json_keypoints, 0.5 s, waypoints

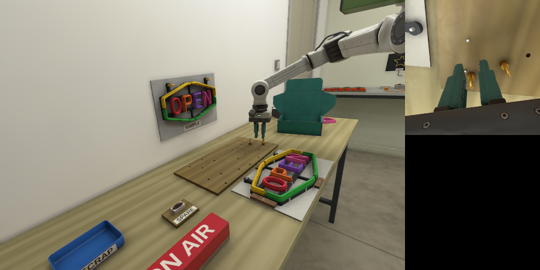R 794 -157 65, 0 0 -100, 96 27 0, 22. Base. Camera 391 653 396, 66 -67 -33, -73 -68 -9
{"arm": {"points": [794.7, -156.8, 185.1, 774.3, -162.4, 65.2, 814.5, -151.1, 65.1]}, "base": [0.0, 0.0, 0.000]}

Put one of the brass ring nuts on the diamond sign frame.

{"arm": {"points": [855.4, -167.3, 178.8, 836.6, -178.4, 58.9, 872.9, -157.7, 58.6]}}
